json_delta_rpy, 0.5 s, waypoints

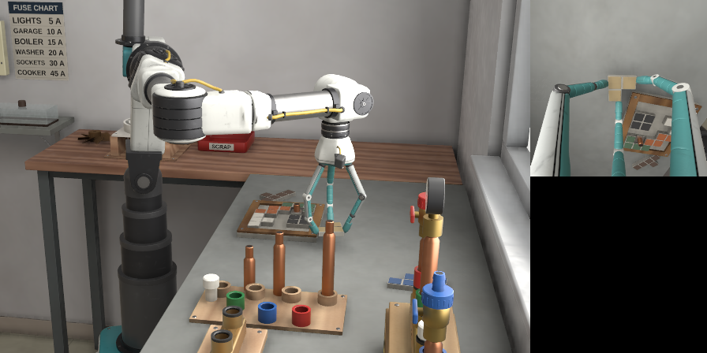R 401 -461 50, 0 0 -100, -79 62 0, 55, tips 0 -29 200, 38 23 199, -25 15 200. Base. Camera -22 -1926 645, 17 94 -30, 98 -18 0

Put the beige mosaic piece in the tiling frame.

{"arm": {"position": {"x": -30.7, "y": 62.1, "z": 8.4}, "rotation": {"roll": -0.1, "pitch": 0.5, "yaw": 45.1}, "grip": 0.23, "thumb": {"thumb_x": 0.0, "thumb_y": 6.7, "thumb_z": -1.5}, "index": {"index_x": -6.4, "index_y": -4.4, "index_z": -0.9}, "middle": {"middle_x": 6.3, "middle_y": -6.5, "middle_z": -2.0}}}
